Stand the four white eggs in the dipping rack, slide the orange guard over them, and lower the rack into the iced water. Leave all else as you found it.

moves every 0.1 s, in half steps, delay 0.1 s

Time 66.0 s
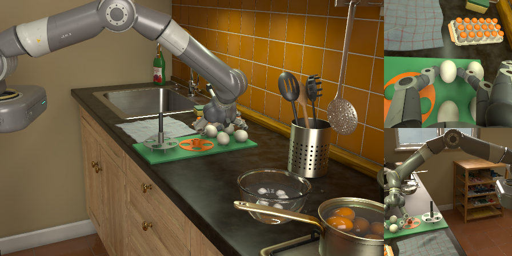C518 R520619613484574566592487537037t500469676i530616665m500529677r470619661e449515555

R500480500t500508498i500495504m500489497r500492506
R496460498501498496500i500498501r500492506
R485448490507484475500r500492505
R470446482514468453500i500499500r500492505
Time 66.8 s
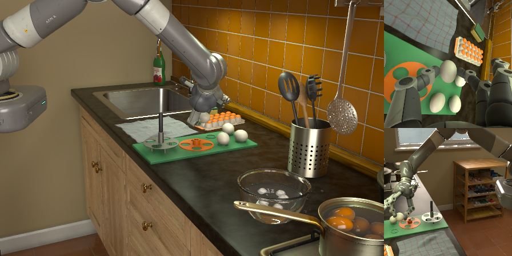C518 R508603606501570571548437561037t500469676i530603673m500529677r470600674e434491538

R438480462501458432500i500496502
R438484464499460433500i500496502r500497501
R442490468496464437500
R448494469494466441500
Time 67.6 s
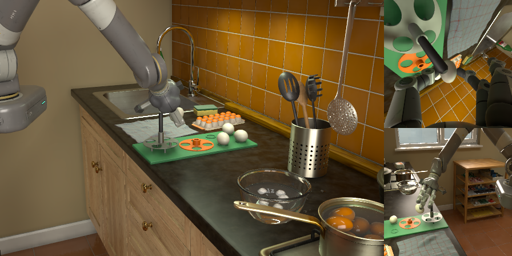C518 R486599592526565572450445567037t500469676i530598675m500529677r470595676e411485501

R466510480486474450500e458570386
R465514477481470441500e455578393
R472518484481476447500i500498500
R481522491485484464500
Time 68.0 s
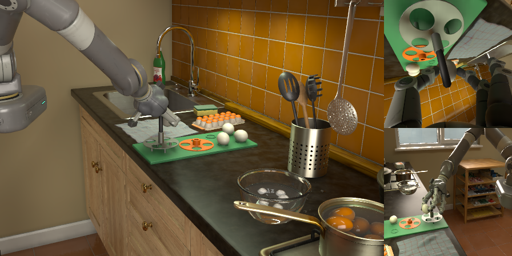C518 R478603588539561569421484559037t500469676i530596676m500529677r470595676e402500479

R490520497492490481500
R496514498i500499501
R498506498500500500500
hold
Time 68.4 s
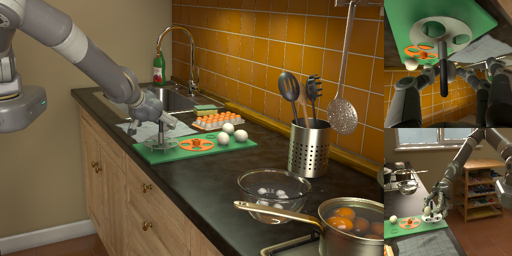C518 R478605587540561569418490557037t500469676i530596676m500529677r470595676e402505476

hold
hold
R500512500500498500500
R500524500
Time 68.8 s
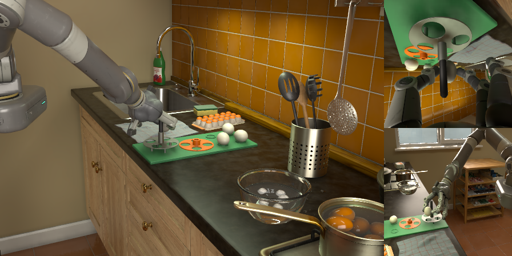C518 R478607587540561569418490556037t500469676i530595677m500529677r470595676e403506476

R500528500
R500528498
R500524500
R500520500498498500500t500506498m500492498
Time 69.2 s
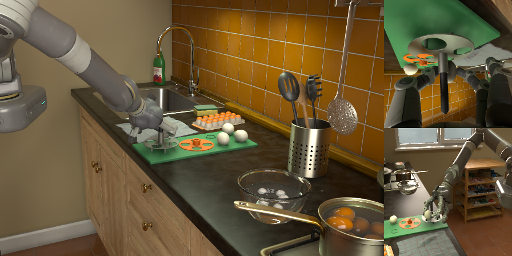C518 R478612587540561569418490556037t500469676i530595677m500529677r470595676e405511474

R498514500t500502500m500497500
R500506500500500500500t500499500m500501500
R500500500t500497500m500502500
Rt500496500m500503500
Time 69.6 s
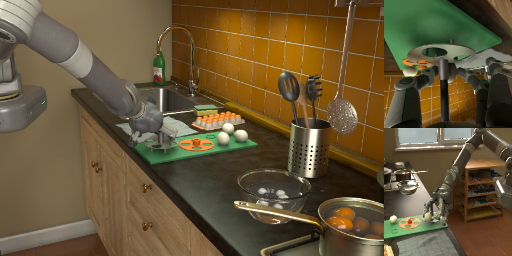C518 R478614587539561569417491555041t500467676i530595677m500531678r470595676e406513474

Rt500496500m500504500
Rt500495500i500514492r500514493
Ri500517491m500503500r500520489
R500498500t500497500i500519489m500503500r500520488
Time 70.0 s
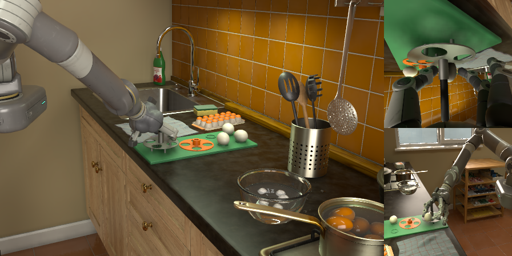C518 R478614587539561569417491555049t500463676i530609669m500535678r470610668e406512474

R500480500t500498500i500515489r500515489
R502462500501502504500i500512490r500511491
R514450502511512522500i500509492
R528448502521526543500i500508493r500504496e495458522
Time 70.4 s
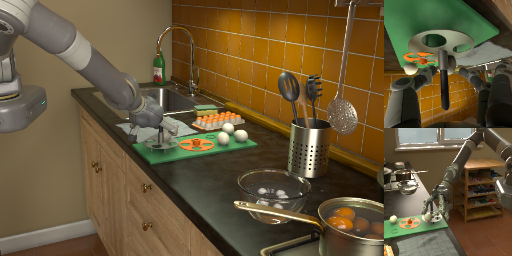C518 R480605587537561570423478560052t500461676i530620662m500537678r470623658e404506477

R540458503525534558500i500503497r500502498
R548470502527540570500i500505496
R556476505527540570500
R562482506523540570500i500505496
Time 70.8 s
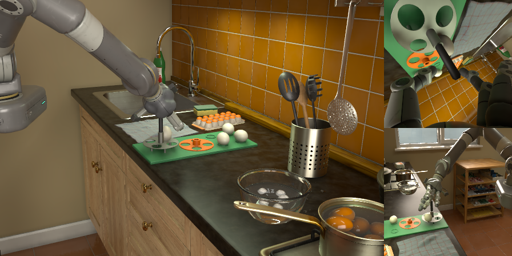C518 R490599588526563573467435568052t500461676i530622660m500537678r470624657e409498486

R566484505519540569500i500504496
R570488505515540569500i500502498
R572492505513540570500
R572496507511542570500
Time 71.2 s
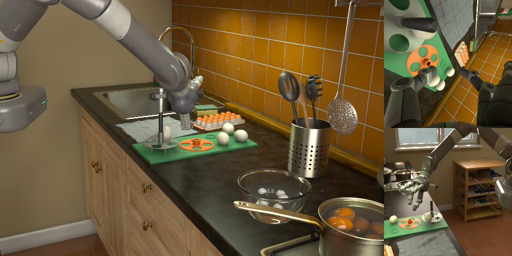C518 R504597589515565575520424562052t500461676i530624657m500537678r470624657e422493504

R570500507507542569500
R566504506505542569500
R564510506503544571500
R558514503499546570500
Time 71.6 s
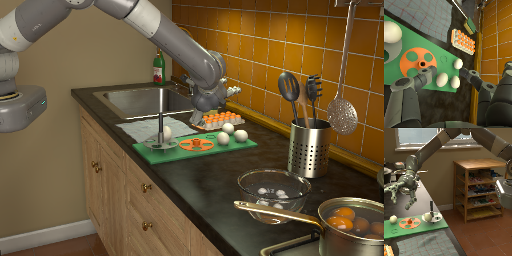C518 R520598590502567575580455539053t500461676i530625657m500537678r470624657e435499520

R550518504495544566500
R540520505496540560500
R530524504496532546500
R520526501496520532500
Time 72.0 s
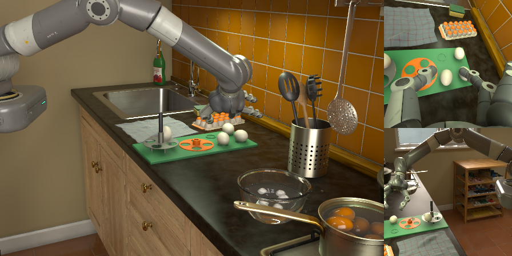C518 R528602591494568573598491516053t500461676i530625657m500537678r470624657e445510532

R508518499498510516500
R504510501
R500504500500502498500
R500502500
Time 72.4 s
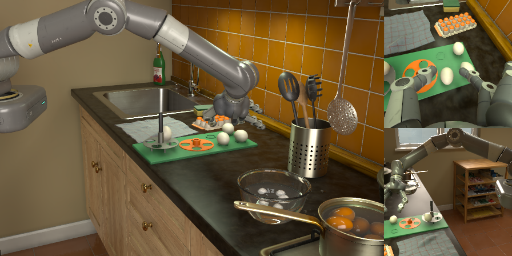C518 R529605591493568573599498511053t500461676i530625657m500537678r470624657e447513533

hold
hold
hold
R500504500496494499500
R502512500492490499500
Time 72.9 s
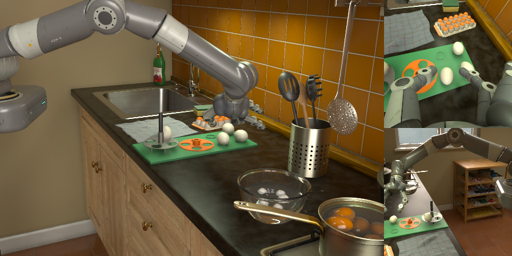C518 R529605591492569572599498513053t500461676i530625657m500537678r470624657e447514534

R502526502488488498500
R502536502488486498500
R502540502492490499500
R502542500
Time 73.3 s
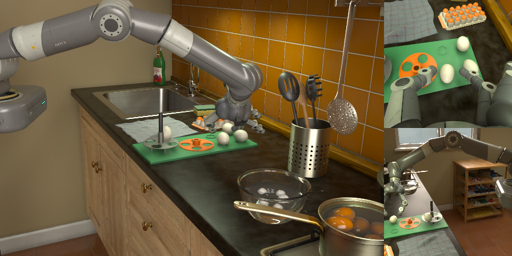C518 R530614591486574565597499522053t500461676i530625657m500537678r470624657e450520538

R498532500t500503499i500498501m500495499r500499501
R498522500t500503500i500500499m500497500r500501500
R500512500t500505500i500501499m500496500
R502506500m500496501
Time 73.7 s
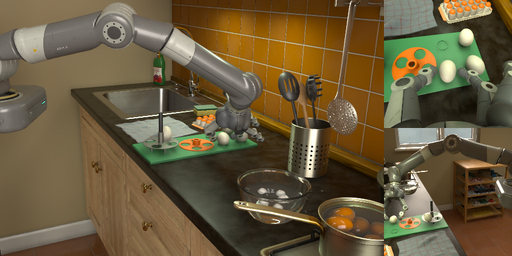C518 R530618591486574566598498522045t500465676i530625657m500533678r470625657e451523538

R500502500t500504500m500496500
Rt500504500m500495500
Rt500504500m500496500
Rt500502500i500499501m500496499r500499501
